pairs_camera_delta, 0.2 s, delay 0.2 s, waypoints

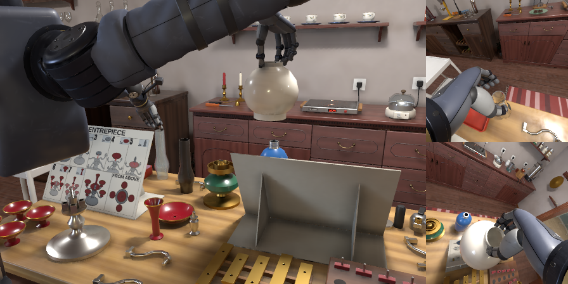R 153 -212 901, -1 94 35, 78 -21 59, 49, tips 15 12 124, 21 76 125, 4 77 125, -12 69 121, -28 73 109. L -219 -70 1413, 44 83 35, 23 27 -93, 58, tips 15 -12 125, 21 -85 126, 4 -85 125, -12 -84 122, -28 -85 109. Base. Camera 571, -2 -96 -29

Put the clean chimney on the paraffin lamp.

R: position x=+0 y=-1 z=+0 grip=-15 thumb thumb_x=+1 thumb_y=+27 thumb_z=-5 index index_x=-1 index_y=-16 index_z=-3 middle middle_x=+1 middle_y=-11 middle_z=-3 ring ring_x=-1 ring_y=-1 ring_z=+0 little little_x=+0 little_y=+0 little_z=+0 | L: position x=-1 y=+34 z=+10 rotation rx=+0.0 ry=+0.5 rz=+0.1 grip=-9 thumb thumb_x=+0 thumb_y=-9 thumb_z=+0 index index_x=+0 index_y=+4 index_z=+0 middle middle_x=+0 middle_y=+3 middle_z=+0 ring ring_x=+0 ring_y=+3 ring_z=+0 little little_x=+0 little_y=+2 little_z=+0 | base forward=+0 left=+0 turn_left=+0.0
